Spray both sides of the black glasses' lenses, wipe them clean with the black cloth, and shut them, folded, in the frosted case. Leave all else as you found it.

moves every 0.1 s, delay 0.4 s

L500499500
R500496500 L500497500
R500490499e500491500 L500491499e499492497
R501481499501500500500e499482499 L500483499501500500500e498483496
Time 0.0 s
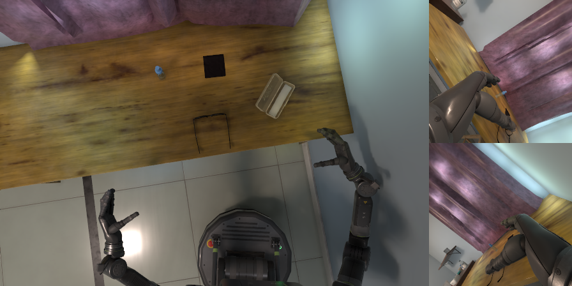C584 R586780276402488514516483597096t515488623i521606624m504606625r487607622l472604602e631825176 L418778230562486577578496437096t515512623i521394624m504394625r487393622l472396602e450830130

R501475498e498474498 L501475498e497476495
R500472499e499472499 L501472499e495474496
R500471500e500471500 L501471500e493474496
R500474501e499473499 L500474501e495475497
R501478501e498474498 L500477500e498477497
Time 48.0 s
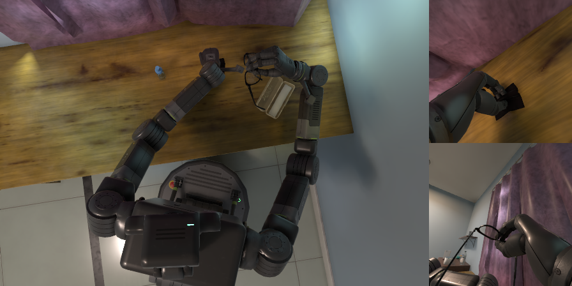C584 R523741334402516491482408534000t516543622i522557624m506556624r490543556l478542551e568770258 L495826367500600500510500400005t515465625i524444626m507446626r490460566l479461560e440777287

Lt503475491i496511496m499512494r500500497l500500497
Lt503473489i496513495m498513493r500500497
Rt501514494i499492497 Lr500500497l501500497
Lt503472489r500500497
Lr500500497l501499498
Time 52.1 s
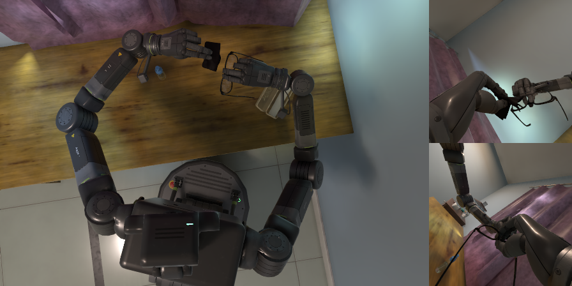C584 R507747332423553535439422483000t515543622i522557625m506556624r490543556l478542551e571772254 L492735343594535495466592518000t515464626i524450626m509450626r490457556l478458551e388752296

hold
Rt502514494
hold
R501499499 L501499499
R502499498
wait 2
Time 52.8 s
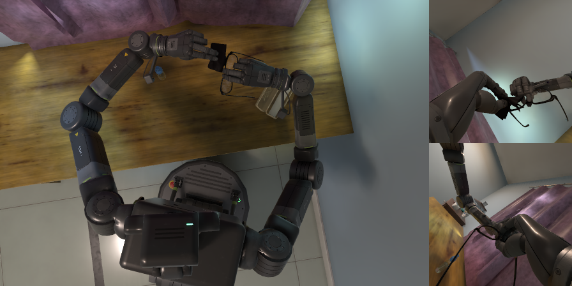C584 R507747332423553536439422483000t515543622i522557625m506556624r490543556l478542551e571772254 L495736343594535495467592518000t515464626i524450626m509450626r490457556l478458551e391753297

hold
L510502496500498500500
L519506495500495500500
L524509493501493500500
L522508495501493500500
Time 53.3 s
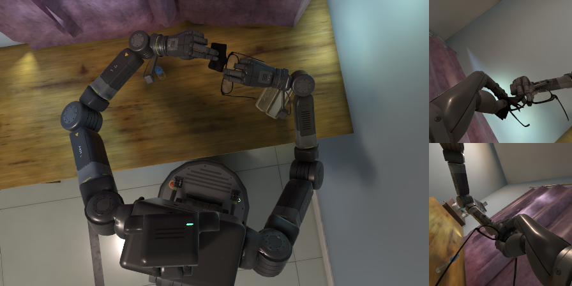C584 R507747332423553536439422483000t515543623i522557625m506556624r490543556l478542551e572772254 L495736343594535495467592518000t515464626i524450626m509450626r490457556l478458551e391753297

L517507496
L512505498
L511498503502501498500
L512491504503502498500
L512488496501501499500
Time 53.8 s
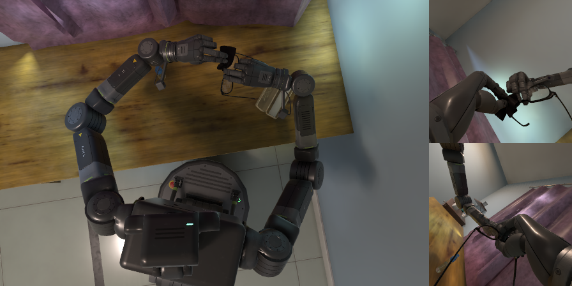C584 R507747332423553535439422483000t515543623i522557625m506556624r490543556l478542551e572772254 L503739342594535502465592516000t515464626i524450626m509450626r490457556l478458551e394756297

L509492485497497502500
L500500483492492505500
L491507488490490507500
L489509498497498502500
L491507509506507496500
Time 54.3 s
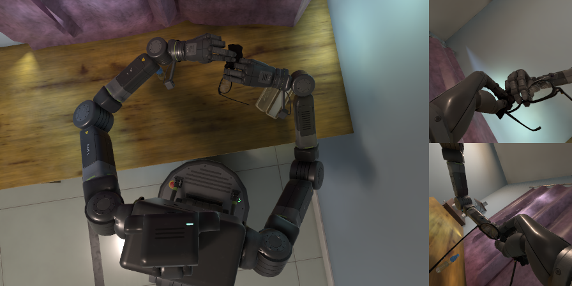C584 R507747332423553536439422483000t516542623i522558625m506555624r490543556l478542551e572772254 L509738342594533502467593518000t515464626i524450626m509450626r490457556l478458551e399757299

L500500515509509494500t503474491i497511496m496512494
L509492510507507495500t503472489i496512495m496513493
L513488496502502499500t502478493i497509497m499510495
L509491484498497502500t502484495i499506498m502507497
L499499483493492505500
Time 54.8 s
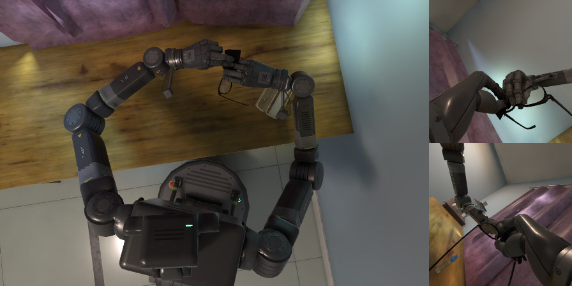C584 R507747332423552536439422483000t517542623i522558625m506554624r490543556l478542551e571772254 L506740340593537505463592511000t515464626i524450626m509449626r490457556l478458551e394757297

L491507488490490506500
R500499502 L489510498496498502500t502481494i498507497m499509495
L491507510506506496500t502478493i497508497m498510495
L500500515509509494500t501483495i497507498m499508496
L509492510506507496500t501481494i497508497m499509495
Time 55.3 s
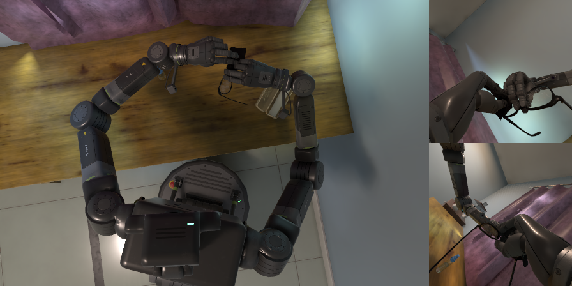C584 R507747331423552535440422483000t517542623i522558625m506554624r490543556l478542551e572772254 L510737340594535505465592515000t514464626i524450626m506450627r490457556l478458551e395756298

L512488496502502499500t502483495m500508496
L509491484498497502500
L499500482492492505500
L491507488490490507500i498506498
L489509499497498502500t502480493i498506497m498509495
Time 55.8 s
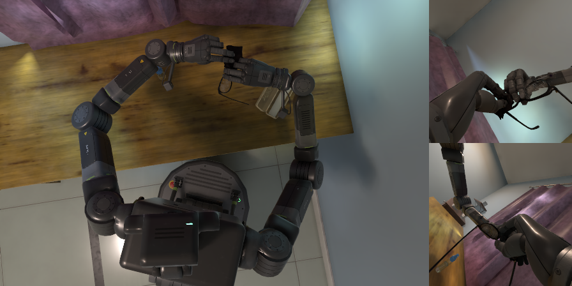C584 R507747332423553536439422483000t517542623i522558625m506554624r490543556l478542551e571772254 L507740342594533503467593517000t514464626i524450626m507450627r490457556l478458551e399757298

L491506511506506496500t502482495i498506498m498508496
L500500515508509494500m499508496
L509492510506506496500
L512488496502502499500
L509491484498497502500
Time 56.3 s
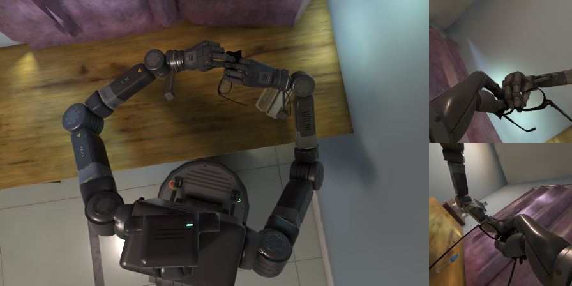C584 R507747331423552536439422483000t517542623i522558625m506554624r490543556l478542551e571772254 L507740338592539508461592508000t514464626i524450626m507450627r490457556l478458551e392756296

L499500483493492505500
L491507487489489507500
L488510495t502480493i498507497m498509495
L490508503t503478493i497509497m498510495
L498502505502502499500t502483495i498507498m499508496
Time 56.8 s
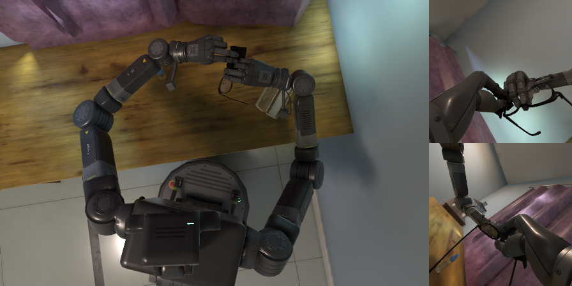C584 R507747332423552535440422483000t517542623i522558625m506554624r490543556l478542551e572772254 L510738341594534503466592516000t514464626i524450625m507450627r490457556l478458551e398757298

L507495501505504497500t502481494i497509497m499510495
L511490494502502499500t502483495i498507498m499508496
L510491490497497502500
L502497492496496503500
L495503495t503480494i498506498m500510495
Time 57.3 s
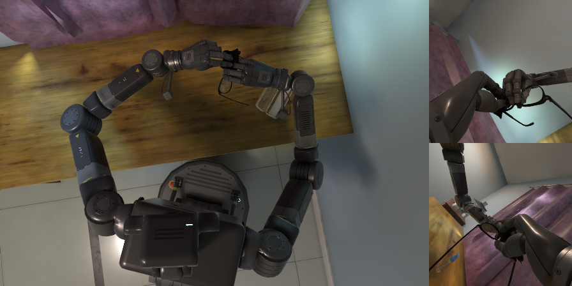C584 R507747332423553536439422483000t517542623i522558625m506554624r490543556l478542551e571772254 L506741339591540508460591505000t514464626i524450626m506450627r490457556l478458551e391756296

L491507501t504478492i498508497m500511494
L491507506500501499500t504477492i497510496
L498501505503503498500t502483495i498507498m499509496
L505495501506505497500t502481494i497508497m498510495
L507493499505504497500t502483495i497507498m498509496
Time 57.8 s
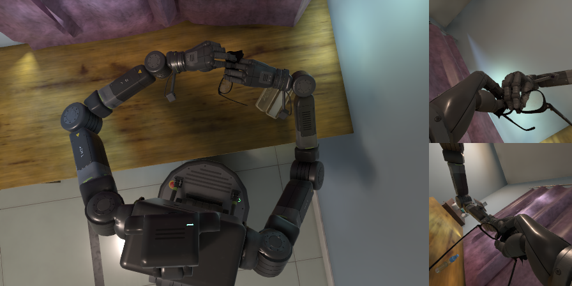C584 R507747331423552536440422483000t517542623i522558625m506554623r490543556l478542551e572772254 L508739338591541509458591503000t513464626i524450626m506449627r490457556l478458551e390754296

hold
hold
hold
L504496494497497502500
L507494490495495504500
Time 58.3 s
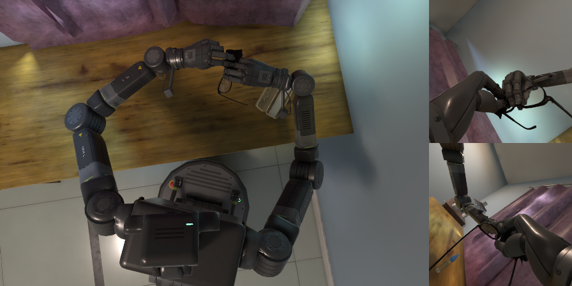C584 R507747332423553536439422483000t517542623i522558625m506554623r490543556l478542551e571772254 L508740339592538507462592509000t514464626i525451625m506450627r490457556l478458551e393756297

L502498492495496503500
L495504496t504479494i498505498m500510495
L490508502t504477492i498506497m500511494
L489507506t503479494i498506498m499510495
L490503505t503482495i498506498m498508496
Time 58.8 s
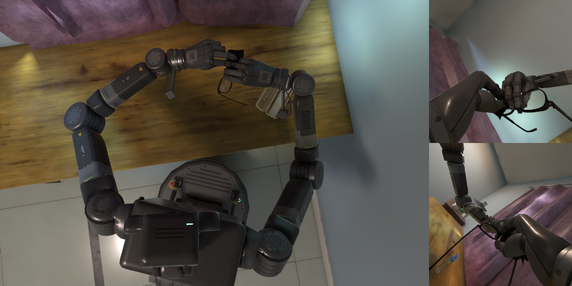C584 R507747332423552536440422483000t517542623i522558625m506554623r490543556l478542551e572772254 L509739338591540508460591506000t513465626i523453625m506450627r490457556l478458551e392755297

L490496501501500500500i498506498
L485491494505503501500t503482494
L480489488509508502500
L482495484516514503500
L489502481521520503500
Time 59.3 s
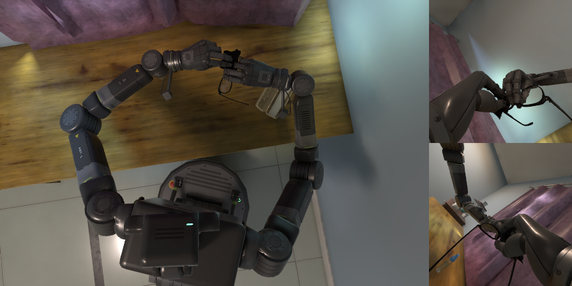C584 R507747332423553536439422483000t517542623i522558625m506554624r490543556l478542551e571772254 L506741339591541508459591503000t513465626i524451625m507450627r490457556l478458551e389755295

L495506480525523503500
L497507479525524503500
L498507478525524504500t503480494m498509495
L499508479523522504500t503478493i497508497
L507511485516515502500t503476492i497509496m498511494
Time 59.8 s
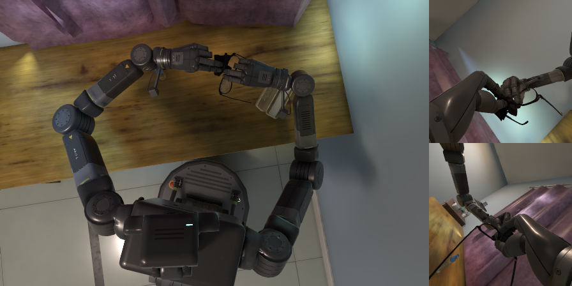C584 R507747332423553536439422483000t516542623i522557625m506555624r490543556l478542551e571772254 L498739335591542503458588522000t513465626i524451625m507450627r490457556l478458551e386752295

L515514490508508501500t504474491i497510496m498512493
L516512495t503481494i498507497m499509495
L511507498500501500500t502482495i498506498m498508496
L509501495496499498500
L509496491494498497500t503481494i498506498m498509495
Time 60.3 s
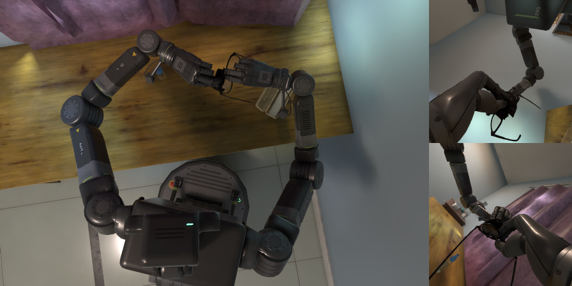C584 R507747332423553536439422483000t516542623i522557625m506555624r490543556l478542551e572772254 L497743325586549488472567569000t513465626i524451625m506450627r490457556l478458551e395748301

L511491492498499499500t503478493i497507497m499510494
L511489496504501502500t503481494i497506498m499509495
L505494501505502503500t502482495
L496502505503501502500m498509496
L490507506t502482494m499509495
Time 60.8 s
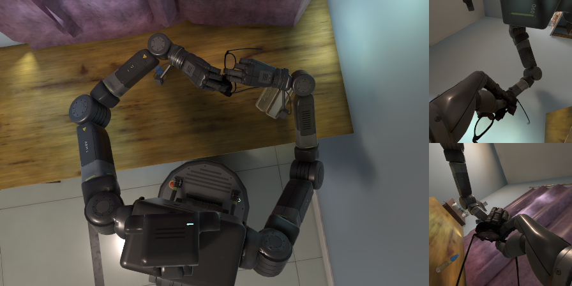C584 R507747332423553535439422483000t514542623i522554624m506558625r490543556l478542551e572772254 L503747322586548485475567570000t513465626i525452625m507450627r490457556l478458551e399750301

L488508504500499499500t503480493i497509496m499511494
L495504497496498498500t503478492i497510496m498512494
L504497492493498497500t503475491i496511496m497513493
L511491492498500499500t503477492i497509496m497512494
L512490496504502502500t502483495i498507498m499509496
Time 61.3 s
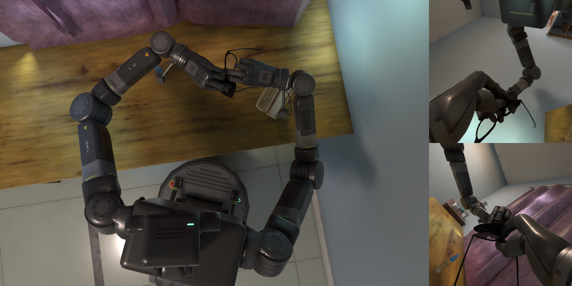C584 R507747332423553535439422483000t514542623i522554624m506558625r490543556l478542551e571772254 L504746323585550486475564573000t514463626i524450626m507449627r490457556l478458551e400748303

L505494501506502503500
L496502505502500501500
L488509503494497496500
L486513497487495493500t502482494m498510495
L493509488487496493500t502479493i496508497m498511494
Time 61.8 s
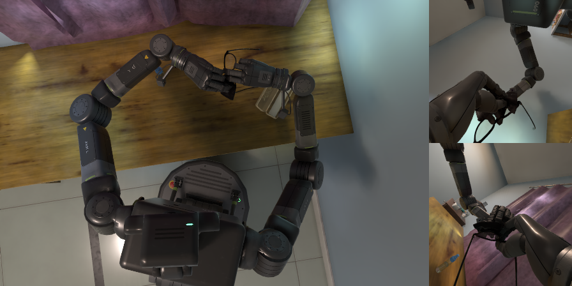C584 R507747332423553535439422483000t514542623i522554624m506558625r490543556l478542551e572772254 L505745321587548485475567570000t513464626i524452625m506450627r490457556l478458551e400749303

L502500483492497495500t502482494i497507497m498510494
L511491489498500499500m497509495
L513487500504502502500t502482494
L507490510511504505500
L498498513513504507500
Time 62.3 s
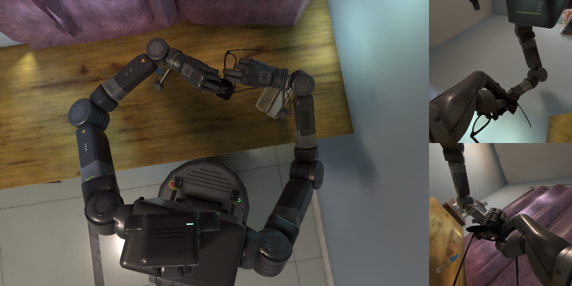C584 R507747332423553535439422483000t514542623i522554624m506558625r490543556l478542551e571772254 L502748322589543484476573564000t514464626i525451625m508449628r490457556l478458551e396754299

L489506508504501502500t503482495
L487511499492497496500
L493509489488496494500t503479494m500510495
L502501484492497495500t504477492i497506497m500511494
L511492489498499499500t504479494i498505498m500510495
